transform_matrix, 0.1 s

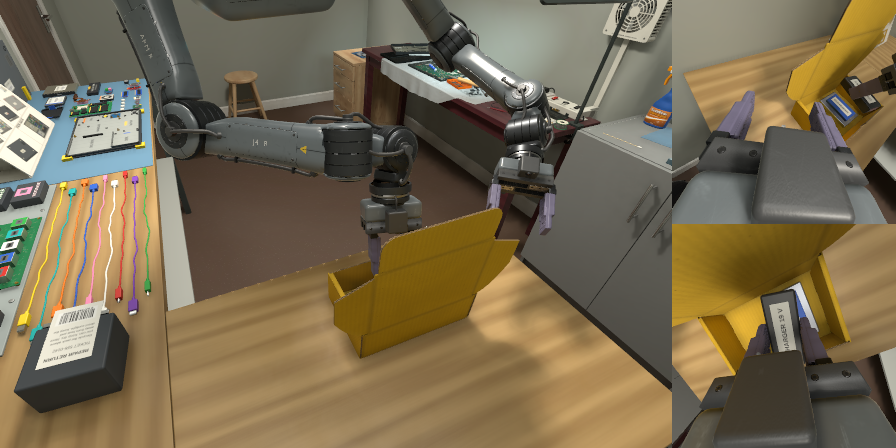R 522 -28 973, 34 -15 -93, -40 -92 0, 45. L 595 202 1029, 59 -70 -40, -76 -65 1, 80. Base. Camera 847 -343 1437, -66 40 -64, 53 85 0
right matrix: 0.851 -0.403 0.336 0.522 -0.376 -0.915 -0.145 -0.028 0.366 -0.003 -0.930 0.973; gripper: 0.045
left matrix: 0.269 -0.762 0.590 0.595 -0.297 -0.648 -0.702 0.202 0.916 0.014 -0.400 1.029; gripper: 0.080
base: 0.000 0.000 0.000

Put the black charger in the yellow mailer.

right matrix: 0.899 -0.253 0.356 0.530 -0.236 -0.967 -0.092 0.010 0.368 -0.002 -0.930 0.975; gripper: 0.039
left matrix: 0.269 -0.762 0.589 0.595 -0.297 -0.648 -0.702 0.202 0.916 0.014 -0.400 1.029
